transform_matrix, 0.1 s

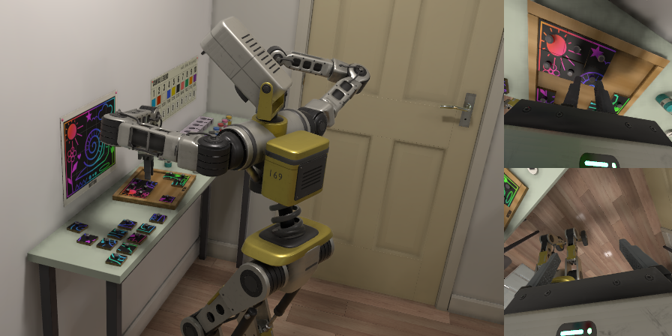R 269 -300 256, 0 0 -100, 0 -100 0, 110. L 480 64 58, -2 -2 -100, 60 -80 0, 26. Base. Camera -942 1292 904, 57 -72 -39, -76 -65 9
right matrix: 1.000 -0.001 0.000 0.269 -0.001 -1.000 0.000 -0.300 0.000 0.000 -1.000 0.256; gripper: 0.110
left matrix: 0.801 0.598 -0.018 0.480 0.598 -0.802 -0.019 0.064 -0.026 0.004 -1.000 0.058; gripper: 0.026
base: 0.000 0.000 0.000

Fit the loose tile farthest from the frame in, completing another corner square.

right matrix: 1.000 -0.001 0.000 0.269 -0.001 -1.000 0.000 -0.300 0.000 0.000 -1.000 0.257
left matrix: 0.710 0.704 -0.015 0.462 0.703 -0.711 -0.021 0.090 -0.026 0.004 -1.000 0.073
